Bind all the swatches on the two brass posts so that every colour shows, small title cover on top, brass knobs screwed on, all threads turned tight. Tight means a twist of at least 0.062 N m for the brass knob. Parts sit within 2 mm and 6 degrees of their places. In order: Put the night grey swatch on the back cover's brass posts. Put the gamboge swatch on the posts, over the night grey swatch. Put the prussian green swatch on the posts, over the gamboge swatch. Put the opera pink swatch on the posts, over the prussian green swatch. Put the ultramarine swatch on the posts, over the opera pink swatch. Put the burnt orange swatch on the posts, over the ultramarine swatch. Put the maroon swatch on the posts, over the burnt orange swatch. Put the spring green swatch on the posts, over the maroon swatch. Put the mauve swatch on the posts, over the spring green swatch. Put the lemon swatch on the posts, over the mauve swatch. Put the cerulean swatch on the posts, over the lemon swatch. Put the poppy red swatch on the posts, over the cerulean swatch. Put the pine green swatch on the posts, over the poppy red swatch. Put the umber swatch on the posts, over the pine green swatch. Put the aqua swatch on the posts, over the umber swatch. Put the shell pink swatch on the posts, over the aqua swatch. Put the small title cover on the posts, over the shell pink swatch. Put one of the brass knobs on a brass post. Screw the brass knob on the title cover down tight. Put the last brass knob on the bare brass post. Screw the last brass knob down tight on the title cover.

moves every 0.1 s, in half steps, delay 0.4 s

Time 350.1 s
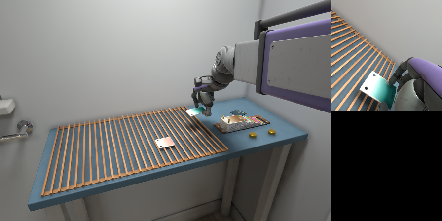C526 R534580409499600500467500594018t517522605i517575605m507535582r492531574l482532567e551524360

R560498502
R532498501
hold
hold
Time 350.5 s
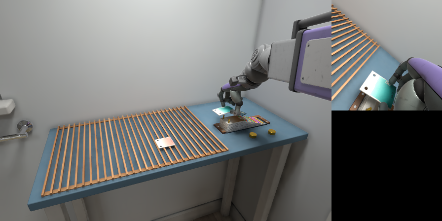C526 R556580410499600500467500594018t517522605i517575605m507535582r492531574l482532567e568524361

hold
hold
R500500498
R498500498
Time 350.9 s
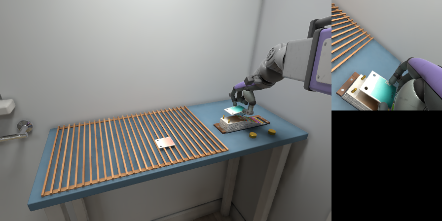C526 R562580411500600500467500594018t517522605i517575605m507535582r492531574l482532567e572524361

hold
hold
hold
R496506497497498506500
R493512495496498512500
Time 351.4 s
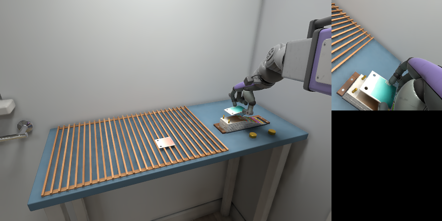C526 R562580411500600500467500594018t517522605i517575605m507535582r492531574l482532567e571525361

R491516494495498515500
R491514494496498513500
R495512495496500510500
R499510496
R500508498
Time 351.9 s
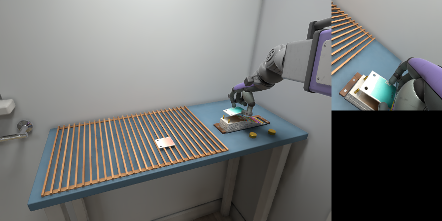C526 R561582410495600498466500594018t517522605i517575605m507535582r492531574l482532567e573527362

R500508500
R500510500
R500510498
R500506498
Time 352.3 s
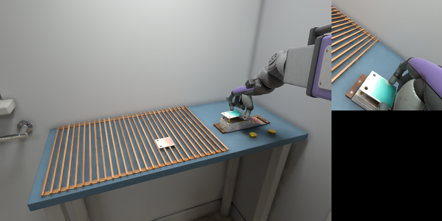C526 R559584409490599496466500594018t517522605i517575605m507535582r492531574l482532567e574528362

hold
hold
R500502498
R502504498
